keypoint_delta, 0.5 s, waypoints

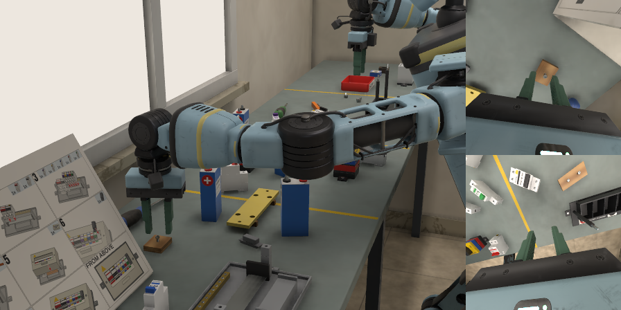R 375 408 1893, -1 100 -1, 45 1 89, 33. L -163 564 1157, 0 100 -1, -100 0 9, 30. Base. Camera 1470, -1 34 94, 100 2 0

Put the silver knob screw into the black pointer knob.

R500500500 L495509502 B500500500
